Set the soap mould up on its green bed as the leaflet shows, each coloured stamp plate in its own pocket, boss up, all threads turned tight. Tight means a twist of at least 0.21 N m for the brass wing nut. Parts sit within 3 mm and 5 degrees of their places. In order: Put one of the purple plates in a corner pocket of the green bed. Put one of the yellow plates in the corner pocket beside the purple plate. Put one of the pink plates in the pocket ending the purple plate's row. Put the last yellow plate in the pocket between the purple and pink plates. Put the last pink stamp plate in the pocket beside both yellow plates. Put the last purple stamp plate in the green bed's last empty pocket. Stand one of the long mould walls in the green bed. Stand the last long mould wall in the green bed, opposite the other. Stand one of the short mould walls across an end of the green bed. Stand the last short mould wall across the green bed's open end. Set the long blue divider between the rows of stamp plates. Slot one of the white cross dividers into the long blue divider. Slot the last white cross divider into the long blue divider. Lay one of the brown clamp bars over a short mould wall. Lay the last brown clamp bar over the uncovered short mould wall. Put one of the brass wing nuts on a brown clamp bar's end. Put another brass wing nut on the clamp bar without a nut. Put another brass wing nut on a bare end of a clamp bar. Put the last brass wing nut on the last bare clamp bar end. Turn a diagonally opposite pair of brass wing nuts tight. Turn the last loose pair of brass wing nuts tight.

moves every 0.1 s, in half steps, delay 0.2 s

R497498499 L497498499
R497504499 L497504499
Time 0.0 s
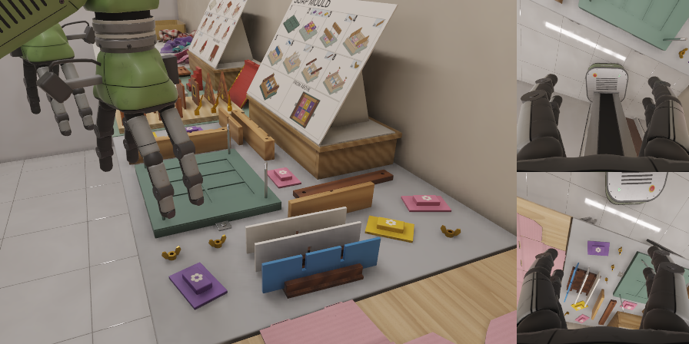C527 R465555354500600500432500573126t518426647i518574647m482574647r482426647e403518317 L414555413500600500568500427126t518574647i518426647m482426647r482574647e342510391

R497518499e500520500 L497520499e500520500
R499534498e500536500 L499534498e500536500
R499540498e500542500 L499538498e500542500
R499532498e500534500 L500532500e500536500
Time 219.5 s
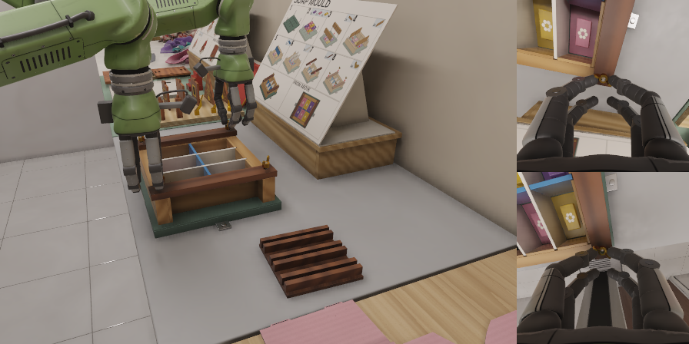C527 R453577394500600500510500401013t518486646i518514647m482514646r482486646e392519346 L486576465500600499456500590014t519515647i518485647m482486647r482514647e410516449

R509500516500622500500 L495500482500620500500i500501499
R511500512500622500500 L490500483500622500500
R514500508502622499500 L488498484502622499500t499499499
R515500506502620499500 L483498487502622499500t499499499
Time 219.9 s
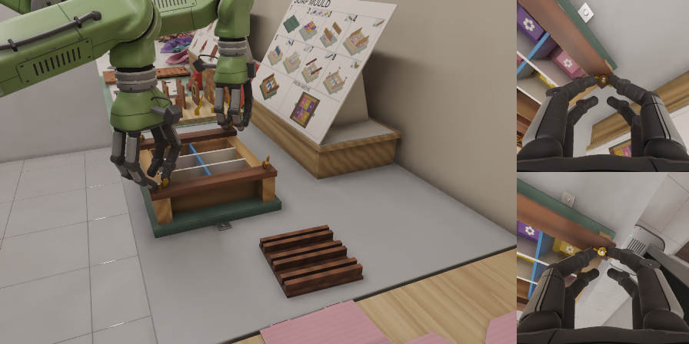C527 R454577398500600500429500430013t519485647i518514647m482514646r482486646e394523349 L486577462500600499542501591014t519515647i518485647m482486647r482514647e410516447

R516498500500620500500 L482498492500622500500
R517498497501622502500e518506511 L481498495500622500500
R515500494501622502500t500501500 L480498497500622500500i500502500e487518498
R515500489500622500500e509508504 L480498502502622499500t500499500e488520500
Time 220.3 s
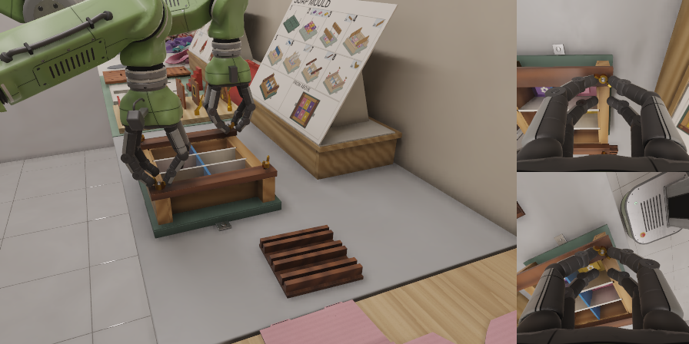C527 R457577399501600500400501500013t519485647i518514647m482514646r482486646e397526351 L483577459500600500594500534014t518515646i518485646m482486647r482514647e407518445

R510500485500622500500 L481500506502622499500
R506496487500604500500 L486496508500604500500
R500492496500522500500 L495492503500522500500i500503499
R491484508499434498500 L506484494500434500500
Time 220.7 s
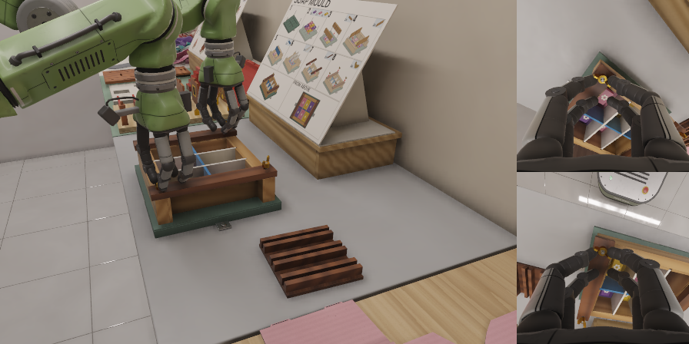C527 R461577397500600500446500584013t518485647i518514647m482514646r482486646e399528352 L479577460501600500580499440014t518514646i518484647m482486647r482514647e403521445

R486482512499388498500t500502500 L516480491500388500500i500503499
R483482510500378500500t500501500 L515482494498378501500i500501500
R481482506500378500500t500499500 L515482498498378501500t500501500i500499500
R481482504500378500500t500499500 L515482503500380500500
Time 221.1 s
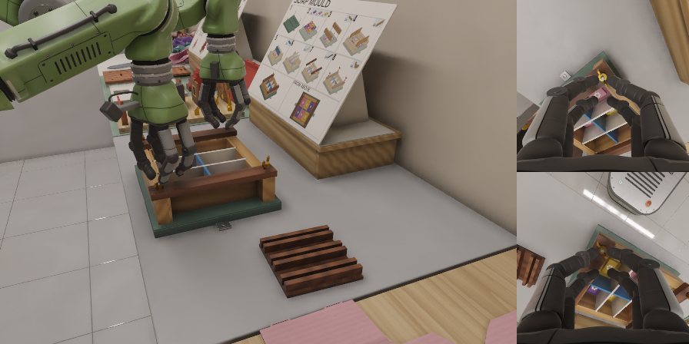C527 R460574398501600500420501560012t518486647i518514647m482514646r482486646e399527352 L480574459500600500596500471011t518514646i518487646m482486647r482514647e405520445

R481490499500378500500 L516488507500380500500
R481496495500378500500 L513494511500378500500
R481498490500380500500 L510498513500378500500
R484498488500380500500 L506498515500378500500
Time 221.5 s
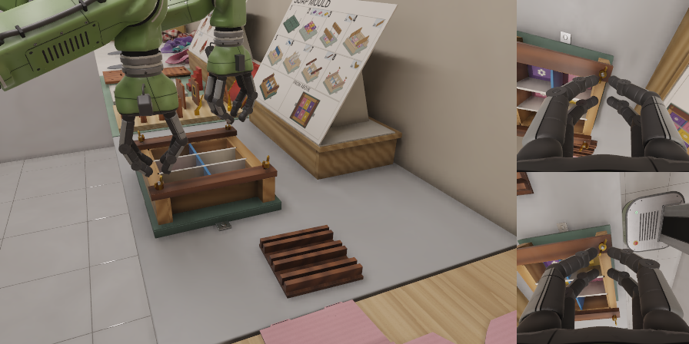C527 R456572398500600500406500465013t518486647i518514647m482514646r482486646e397522351 L485571460500600500576500565013t518515647i518486646m482486647r482514647e409518446

R487500485499378498500 L503498517500378500500
R490500483499378498500 L498498517499380498500
R495498482500380500500 L494498517499380498500
R499500482498380501500 L491500517500378500500
